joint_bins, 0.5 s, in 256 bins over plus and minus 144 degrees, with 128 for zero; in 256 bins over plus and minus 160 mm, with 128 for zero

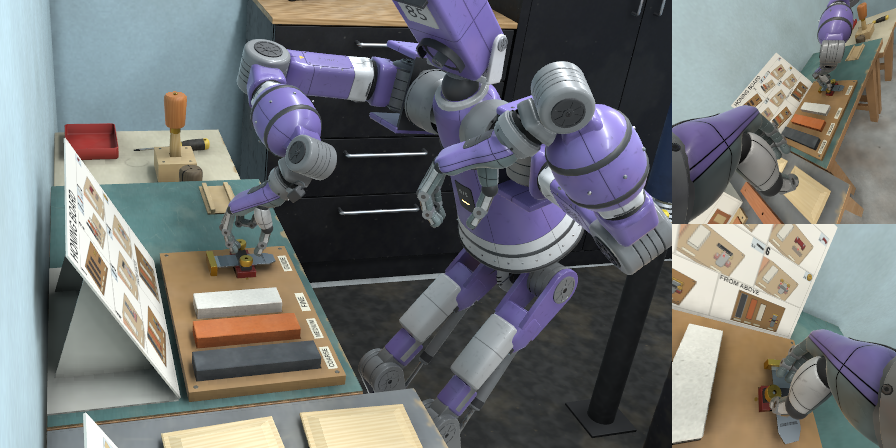R joints 129 21 -106 109 66 -101 132, 507 -65 79, 0 -1 -100, 71 -71 0, 28, tips 15 25 124, 23 68 125, 6 69 125, -10 40 66. L joints 111 75 -31 92 109 -106 -23, 421 382 340, 0 0 -100, -65 76 0, 30, tips 15 -24 124, 21 -69 126, 4 -69 125, -12 -70 122. Torso joints 367. Base. Camera 1142 1139 834, -51 -73 -45, -85 53 9

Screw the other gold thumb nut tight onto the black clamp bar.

129 131 127 132 125 131 123 32 128 132 128 128 122 128 128 123 128 128 128 128 128 128 128 128 128 128 128 80 128 128 128 128 128 128 128 128 128 128 128 128 128 128 128 128
